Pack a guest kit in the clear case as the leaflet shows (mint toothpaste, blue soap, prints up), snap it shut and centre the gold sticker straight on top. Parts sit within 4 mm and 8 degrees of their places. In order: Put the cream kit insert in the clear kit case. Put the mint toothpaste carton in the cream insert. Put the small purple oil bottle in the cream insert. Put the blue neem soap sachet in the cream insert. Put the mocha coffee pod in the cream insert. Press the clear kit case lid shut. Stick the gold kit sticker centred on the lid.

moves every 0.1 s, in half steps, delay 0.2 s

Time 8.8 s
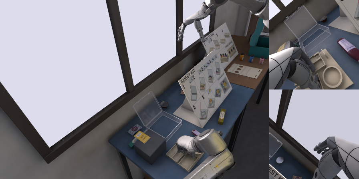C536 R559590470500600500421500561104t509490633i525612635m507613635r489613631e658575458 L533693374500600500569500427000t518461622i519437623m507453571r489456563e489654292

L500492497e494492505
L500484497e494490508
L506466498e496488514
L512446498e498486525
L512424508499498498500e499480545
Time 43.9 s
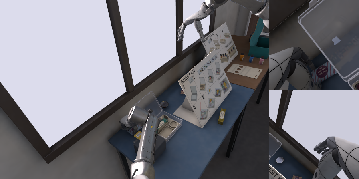C536 R559590470500600500421500561104t509490633i525612635m507613635r489613631e658575458 L465690414500600500570500428021t514475634i516423635m507453574r489456566e485641306

Lt501485496m500500497r500499497
Lt501484496m500500497r500499497
Lt501484497m500499497
Lt501485497r500499498
L499484496t500485497m500499499
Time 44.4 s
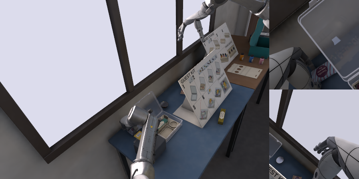C536 R559590470500600500421500561104t509490633i525612635m507613635r489613631e658575458 L465690414500600500570500428021t514475634i516423635m507453569r489454561e485641306

L498466491t500485497
L492448475t500485497
L488434458t500485497e470470467
L493432454500508500500t500484497
L502438462498518501500t500484497
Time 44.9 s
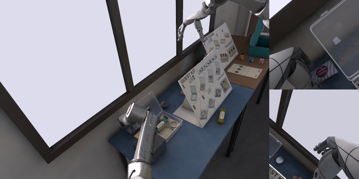C536 R559590470500600500421500561104t509490633i525612635m507613635r489613631e658575458 L464682411500600500570500429022t514475634i516423635m507452568r489454560e483639304

L507450474497526503500t500484496
L510462484498534504500t500485496
L512470490498538504500t500485496
L514472489498538504500t500485497
L515474490500538503500t500485497
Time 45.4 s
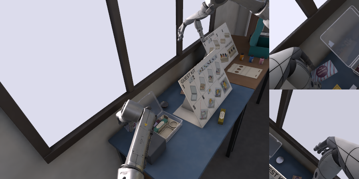C536 R559590470500600500421500561104t509490633i525612635m507613635r489613631e658575458 L465669404496600500552502415022t514475634i516423635m507452568r489454560e476631294

L518474493500538503500t500485497
L522474495500538503500t500484497
L525476495501538504500t500484497
L524480498501538504500t500485497
L524480498501538504500t499485496e490470498
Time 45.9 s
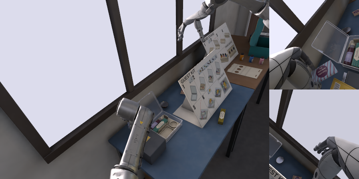C536 R559590470500600500421500561104t509490633i525612635m507613635r489613631e658575458 L470662402492600501518502402022t514475634i516423635m507452568r489454560e472624289

L527482498503538503500t499485496
L527484498501538502500t499485496i503516497
L527484501503538503500t499485497
L528486503503538503500t499485497
L528488503503538503500t499484496i501515496
